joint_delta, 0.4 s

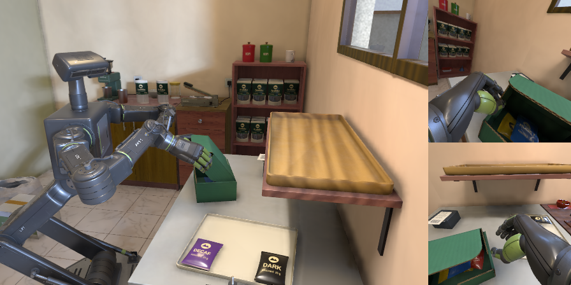R joints 87 66 -75 134 45 -78 118, 486 -206 184, 44 44 -78, 80 -59 11, 30, tips 15 24 125, 21 70 126, 4 70 126, -12 69 122, -28 73 110. L joints 84 23 -98 125 10 -111 163, 501 37 132, 76 -39 -53, -56 -81 -20, 2, tips 15 -38 125, 21 -59 126, 4 -52 125, -13 -47 121, -28 -50 109. Torso joints 289. Base. Camera 416 -1259 636, 10 94 -34, 99 -11 0

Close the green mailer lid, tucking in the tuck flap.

R532527515441611628275534t500483500i501517500m500516500r500518500l501517499 L496501495497500508499498t500488496i499512496m500501500r500501500 T503 B500500500
